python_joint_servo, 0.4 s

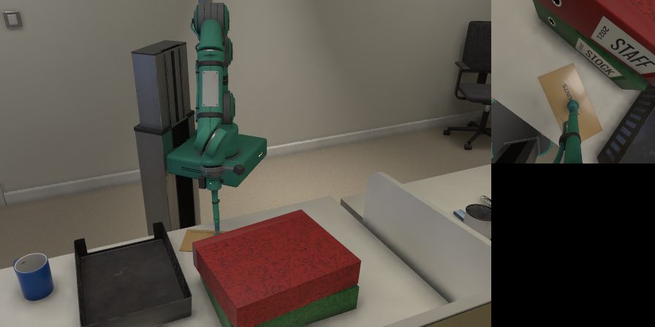R joints 66 -7 46 105 -2 30 97, 252 -399 17, 11 -14 -98, 6 -99 15, 40. Torso joints 497. Camera 770 -1370 824, -36 82 -45, 92 40 -1
arm.servo_j([1.152, -0.115, 0.799, 1.829, -0.039, 0.532, 1.701])
arm.gripper.move(0.040)
torso.move(0.497)

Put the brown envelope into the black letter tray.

arm.servo_j([1.148, -0.090, 0.828, 1.819, -0.016, 0.478, 1.708])
arm.gripper.move(0.000)
